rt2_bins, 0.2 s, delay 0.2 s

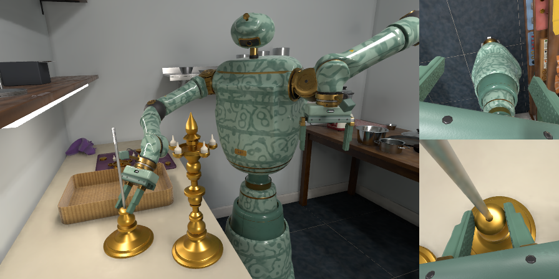R 668 -54 119, 70 13 -71, 18 -98 0, 38. L 256 365 284, -1 0 -100, 57 -82 0, 110. Base. Camera 1003 593 523, -71 -64 -28, -66 75 -3

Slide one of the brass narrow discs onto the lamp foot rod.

0 128 128 127 128 128 128 133 128 128 128 128 128 128 0 128 128 128
